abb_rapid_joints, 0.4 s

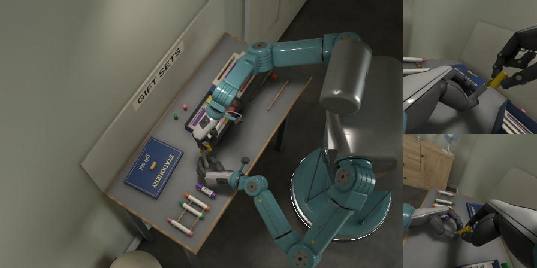R joints 92 4 -58 82 57 -80 41, 589 93 139, -12 21 -97, 86 51 0, 2, tips 15 34 124, 16 58 125, 7 45 63. L joints 49 48 -52 121 0 -46 134, 602 116 60, 47 -80 -36, -86 -51 -1, 10, tips 15 -34 124, 23 -59 125, 7 -59 125. Torso joints 163. Base. Camera 454 780 1799, 9 -40 -91, -100 -7 -7
T_ROB_R: MoveAbsJ [92.0,4.1,-57.8,81.6,57.1,-80.4,40.5], vmax, fine, tool0;
T_ROB_R: g_MoveTo 2.5;
T_ROB_R: Set_thumb [15.1,33.8,123.7];
T_ROB_R: Set_index [15.8,57.8,125.1];
T_ROB_R: Set_middle [6.8,44.8,62.8];
T_ROB_L: MoveAbsJ [49.3,47.7,-52.4,121.4,0.4,-45.8,134.3], vmax, fine, tool0;
T_ROB_L: g_MoveTo 9.9;
T_ROB_L: Set_thumb [14.8,-34.1,124.3];
T_ROB_L: Set_index [23.1,-59.0,125.0];
T_ROB_L: Set_middle [6.8,-58.9,125.2];
Set_torso [163.5];
Set_base [0.0,0.0,0.0];

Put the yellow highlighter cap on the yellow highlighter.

T_ROB_R: MoveAbsJ [92.0,4.8,-53.5,73.0,61.8,-76.7,33.4], vmax, fine, tool0;
T_ROB_R: g_MoveTo 0.0;
T_ROB_R: Set_thumb [16.3,48.2,119.0];
T_ROB_R: Set_index [17.9,43.6,119.9];
T_ROB_R: Set_middle [6.8,44.8,62.7];
T_ROB_L: MoveAbsJ [47.7,47.0,-52.1,120.4,-1.6,-43.5,135.1], vmax, fine, tool0;
T_ROB_L: g_MoveTo 0.0;
T_ROB_L: Set_thumb [15.5,-48.3,119.9];
T_ROB_L: Set_index [21.9,-51.6,122.4];
T_ROB_L: Set_middle [6.2,-51.5,122.1];
Set_base [0.0,0.2,0.0];
